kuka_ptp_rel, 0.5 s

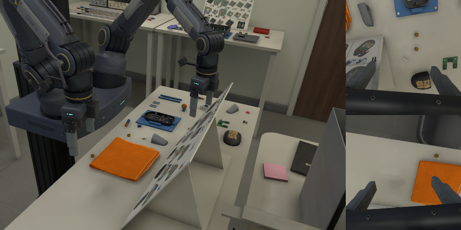R joints 17 -2 -7 123 -24 53 -24, 293 -360 944, 0 0 -100, -24 97 0, 103. L joints -31 50 -7 75 -14 65 20, 521 -5 932, 0 0 -100, 22 97 0, 102. Torso joints 488. Base. Camera 725 -910 1413, -28 83 -49, 93 36 7

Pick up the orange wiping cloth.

R: PTP_REL {A1 -6.30, A2 13.95, A3 6.68, A4 3.52, A5 -7.62, A6 -11.14, A7 -17.76}
R: GRIP(72.0)
L: PTP_REL {A1 13.32, A2 -0.32, A3 8.76, A4 3.76, A5 -6.44, A6 -12.11, A7 -37.18}
L: GRIP(80.0)
